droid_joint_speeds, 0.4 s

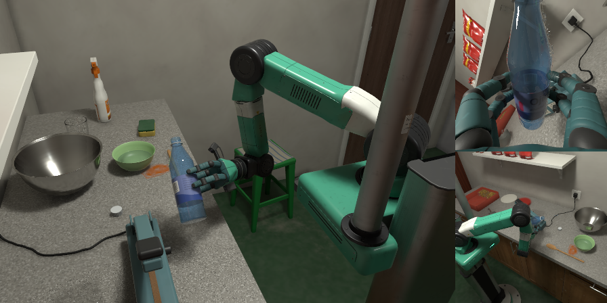R joints -35 68 124 103 103 -53, 260 433 164, -34 93 17, 57 35 -74, 54, tips 18 -36 146, 18 34 146, -18 34 146, -18 -36 146. Torso joints 934. Camera -466 581 710, 80 -28 -52, -33 -94 0

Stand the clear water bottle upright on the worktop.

[-0.15, 0.05, -0.12, -0.49, -0.11, -0.81, 0.69, 0.000, 0.000, 0.000, 0.000, 0.000, 0.000, 0.000, 0.000, 0.000, 0.000, 0.000, 0.000, 0.000]
